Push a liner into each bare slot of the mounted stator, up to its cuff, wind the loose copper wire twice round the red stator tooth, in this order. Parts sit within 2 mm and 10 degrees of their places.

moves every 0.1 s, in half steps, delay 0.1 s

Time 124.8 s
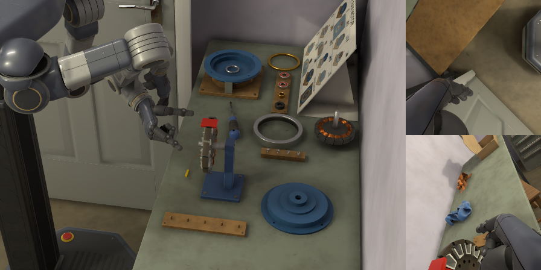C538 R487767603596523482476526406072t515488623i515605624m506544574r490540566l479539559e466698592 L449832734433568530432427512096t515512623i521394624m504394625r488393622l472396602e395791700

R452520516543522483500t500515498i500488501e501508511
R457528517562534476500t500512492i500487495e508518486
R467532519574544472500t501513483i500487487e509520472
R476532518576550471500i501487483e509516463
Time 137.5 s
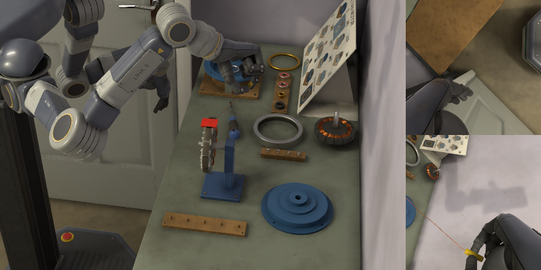C538 R527697549548581467562496579000t519536606i519553608m507546562r490543556l478541551e436707520 L448832734433568531432427512096t515512623i521394624m504394625r488393622l472396602e395791700

R592492574500496491500t499506497i501494496
R601516560498496492500t499507496i501493495
R602542543498496492500t500508496i502492495
R602560530500496491500t500509495i502491495
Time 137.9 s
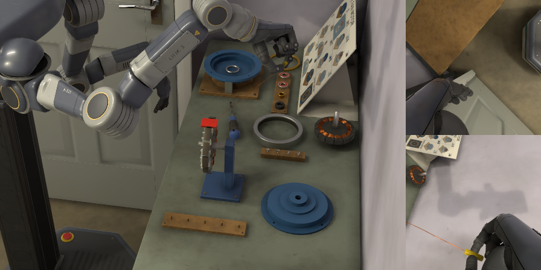C538 R548697565553579468559494581000t519536606i519553608m507546562r490543556l478541551e451704535 L449832734433568531432427512096t515512623i521394624m504394625r488393622l472396602e395791700

R593576519500496491500t500510495i502490494e539530545
R586588514499496494500
R576596512499496494500t501510495
R568602515500496491500
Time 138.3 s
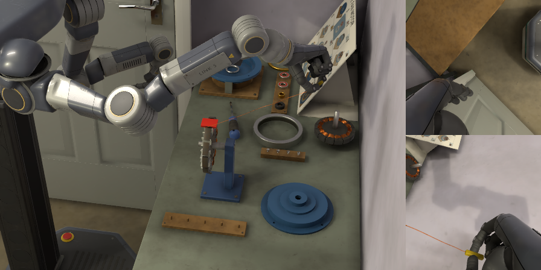C538 R569715570557576469556491582000t518537605i520553608m507546562r490543556l478541551e460710546 L449832734433568531432427512096t515512623i521394624m504394625r488393622l472396602e395791700

R559610515500498491500
R551614517499498494500t502509496
R540616521499498494500t502510495
R529618527500498491500e507556528
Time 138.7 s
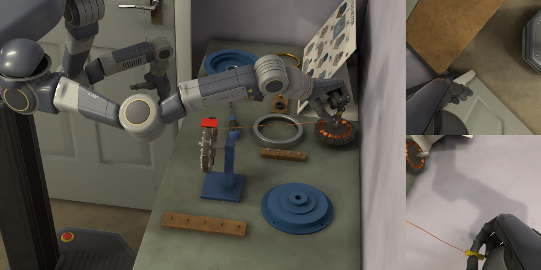C538 R583739574561573470554489583000t518537605i519553608m507546562r490543556l478541551e465722555 L449832734433568531432427512096t515512623i521394624m504394625r488393622l472396602e395791700

R521618537500498488500t501508496i501491495
R514610549500498488500t501505498i501494497
R506580577501494490500t501504498i499495497
R502546602502490492500
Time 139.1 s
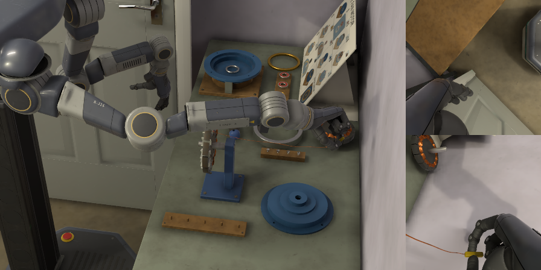C538 R588764583567568471552485584000t517537606i522553608m507546562r490543556l478541551e465735562 L449832734433568531432427512096t515512623i521394624m504394625r488393622l472396602e395791700

R498520611502486495500
R495506606501484497500i500495497
R493500585501486497500
R490498560502490499500
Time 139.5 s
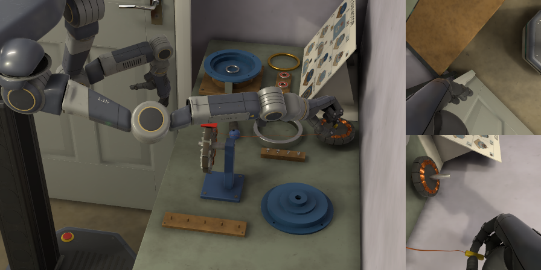C538 R588769607572566479542483589000t518536606i519553608m507546562r490543556l478541551e467739573 L449832734433568531432427512096t515512623i521394624m504394625r488393622l472396602e395791700

R492500530
hold
hold
hold
hold
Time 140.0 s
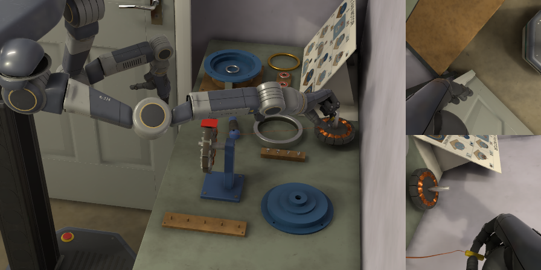C538 R587769613573566481539482590000t518536606i519553608m507546562r490543556l478541551e467739577 L449832734433568531432427512096t515512623i521394624m504394625r488393622l472396602e395791700

hold
R495496498
R494496497
hold
hold
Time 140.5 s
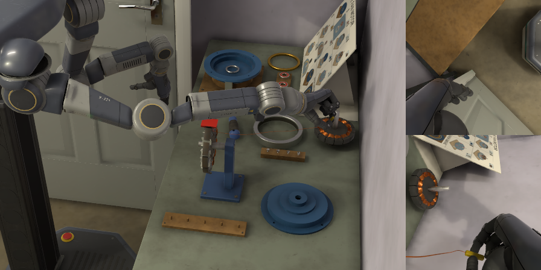C538 R587769613573566481539482590000t518536606i519553608m507546562r490543556l478541551e467739576 L449832734433568530432427512096t515512623i521394624m504394625r488393622l472396602e395791700

hold
R488498532500494500500
R481498568500488500500e503496521
R468498598500480500500
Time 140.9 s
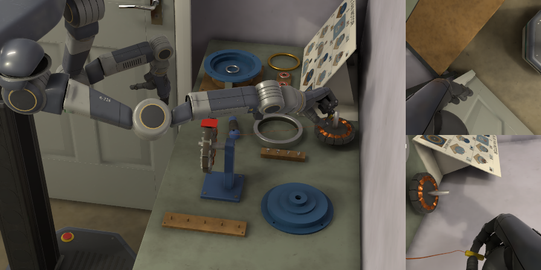C538 R586769618573566484536482592000t518536606i519553608m507546562r490543556l478541551e467739577 L449832734433568531432427512096t515512623i521394624m504394625r488393622l472396602e395791700

R456498614499476498500
R442498617500474500500
R433496613501472502500
R424496605503472501500e495518503
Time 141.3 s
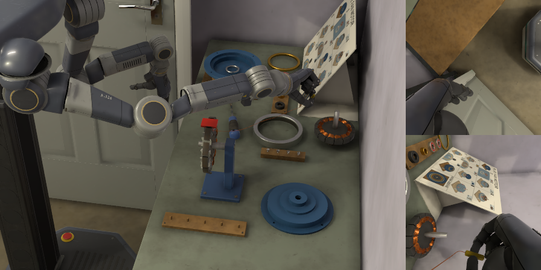C538 R576769643575566497519483597000t518536606i519553608m507546562r490543556l478541551e467741582 L449832734433568530432427512096t515512623i521394624m504394625r488393622l472396602e395791700

R416496600503472501500
R409496590502472503500t502505498
R401494585502470503500
R393496574502468503500
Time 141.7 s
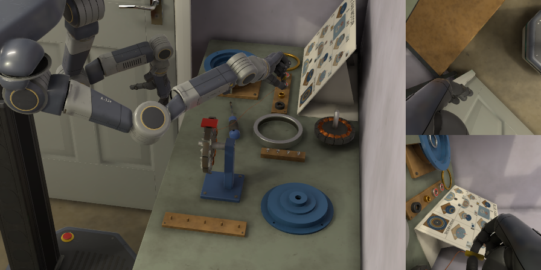C538 R557768665573567514498482598000t518536606i519553608m507546562r490543556l478541551e465746582 L449832734433568531432427512096t515512623i521394624m504394625r488393622l472396602e395791700

R388492566501468506500t502507497i501494496e491518489
R385478553500468504500i501493495e496510484
R385460540502468503500t502509496i502492495e496506481
R390436525502470503500t501510496i502491495
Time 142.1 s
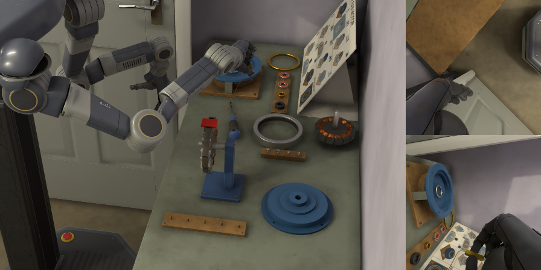C538 R532765680566569531475481595000t519536606i519553608m507546562r490543556l478541551e463750579 L449832734433568530432427512096t515512623i521394624m504394625r488393622l472396602e395791700

R401416512501472502500t501511495i501490493
R414400498502474499500i500489492
R425390485502478499500t502510495i501489493e514458480
R435384470502482499500i501490494e516448475
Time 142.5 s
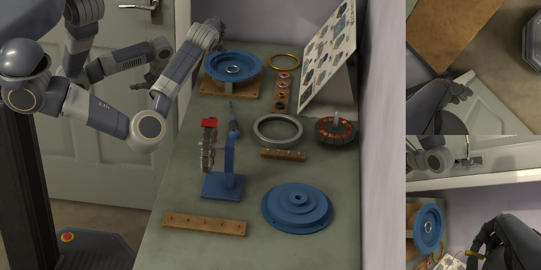C538 R511747682558568544457480588000t518537606i519553608m507546562r490543556l478541551e464748575 L449832734433568530432427512096t515512623i521394624m504394625r488393622l472396602e395791700

R441382457502484499500e512450473
R448384444502486499500e507452468
R453388432502488499500i500489493e504452463
R458394421502490499500e501454461
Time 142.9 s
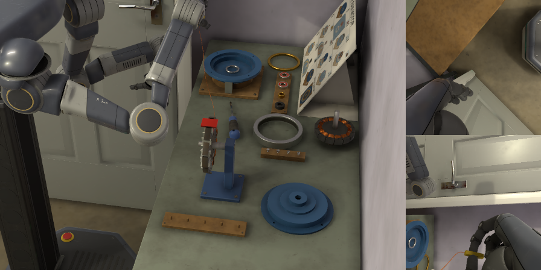C538 R499722673553567551447480582000t519537606i521553608m507546562r490543556l478541551e467737569 L449832734433568530432427512096t515512623i521394624m504394625r488393622l472396602e395791700

R457402412502492499500e495458455
R449416405502490499500e488468447
R436434403502486499500
R418464411500484500500
